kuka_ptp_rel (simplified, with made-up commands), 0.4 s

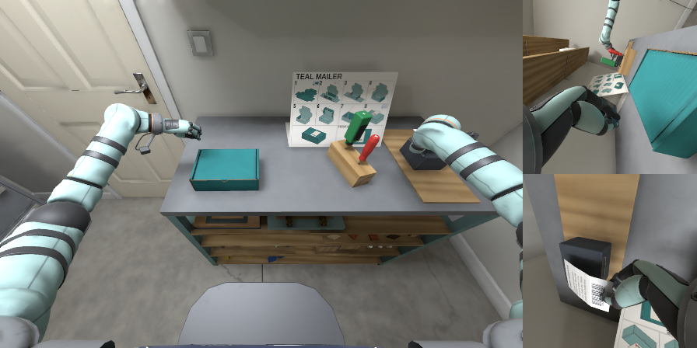R joints 44 66 -34 73 53 -72 -99, 616 -581 143, 76 -64 -9, -7 6 -100, 0, tips 13 35 104, 18 43 105, 3 44 104. L joints 47 44 -16 71 124 -79 -61, 610 229 149, 44 -32 -84, -4 93 -38, 0, tips 11 -36 103, 18 -42 105, 3 -42 105. Torso joints 285. Base. Head 0 46. Camera 117 0 547, 63 0 -78, 0 -100 0

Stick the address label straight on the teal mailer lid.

R: PTP_REL {A1 -4.18, A2 7.49, A3 2.91, A4 9.44, A5 5.50, A6 -3.75, A7 2.92}
R: SET_middle({middle_x -0.1, middle_y -1.3, middle_z -0.6})
L: PTP_REL {A1 0.17, A2 -0.13, A3 -0.03, A4 -0.47, A5 0.07, A6 -0.13, A7 -0.19}
